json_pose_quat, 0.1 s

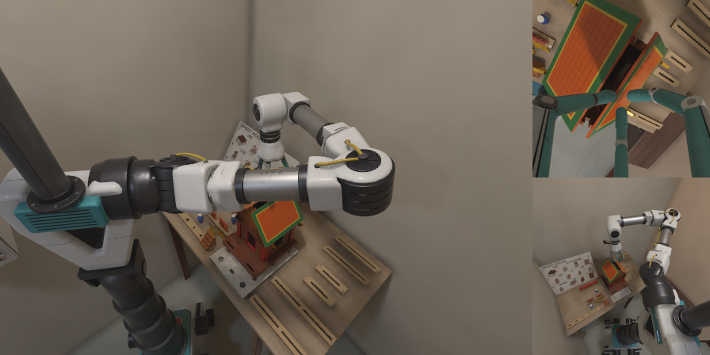R 169 -476 374, -16 -9 -98, -82 -55 18, 16, tips 0 -14 200, 13 8 199, -12 7 199. Base. Camera -426 -294 1037, 70 -18 -69, -19 -98 7
{"arm": {"position": [0.169, -0.476, 0.374], "rotation": [0.077, 0.879, -0.468, -0.048], "gripper": 0.016, "thumb": [0.000, -0.014, 0.200], "index": [0.013, 0.008, 0.199], "middle": [-0.012, 0.007, 0.199]}, "base": [0.000, 0.000, 0.000]}

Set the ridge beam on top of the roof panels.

{"arm": {"position": [0.172, -0.472, 0.376], "rotation": [0.076, 0.885, -0.456, -0.048], "gripper": 0.017, "thumb": [0.000, -0.017, 0.200], "index": [0.015, 0.009, 0.199], "middle": [-0.015, 0.009, 0.199]}}
